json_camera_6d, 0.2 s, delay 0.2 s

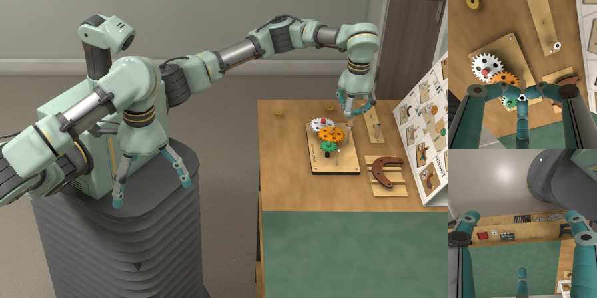R -156 60 1289, 1 78 63, 59 -51 63, 142, tips 0 -82 147, 71 41 147, -71 41 147. L 356 -95 1797, 0 78 63, 100 -6 7, 9, tips 0 12 131, 11 -6 132, -11 -6 132. Base. Camera 1163, -1 -78 -63
{"right": {"position": [-0.156, 0.060, 1.289], "rotation": [-0.805, -0.368, 0.465, 0.593, -0.508, 0.625], "gripper": 0.142, "thumb": [0.000, -0.082, 0.147], "index": [0.071, 0.041, 0.147], "middle": [-0.071, 0.041, 0.147]}, "left": {"position": [0.356, -0.095, 1.797], "rotation": [-0.089, -0.623, 0.778, 0.996, -0.058, 0.067], "gripper": 0.009, "thumb": [0.000, 0.012, 0.131], "index": [0.011, -0.006, 0.132], "middle": [-0.011, -0.006, 0.132]}, "base": [0.000, 0.000, 0.000]}

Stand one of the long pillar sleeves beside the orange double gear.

{"right": {"position": [-0.156, 0.060, 1.289], "rotation": [-0.805, -0.367, 0.465, 0.593, -0.509, 0.624], "gripper": 0.142, "thumb": [0.000, -0.082, 0.147], "index": [0.071, 0.041, 0.147], "middle": [-0.071, 0.041, 0.147]}, "left": {"position": [0.357, -0.089, 1.802], "rotation": [-0.089, -0.617, 0.782, 0.996, -0.052, 0.072], "gripper": 0.000, "thumb": [0.000, 0.008, 0.128], "index": [0.003, -0.002, 0.127], "middle": [-0.004, -0.002, 0.126]}, "base": [0.000, 0.000, 0.000]}
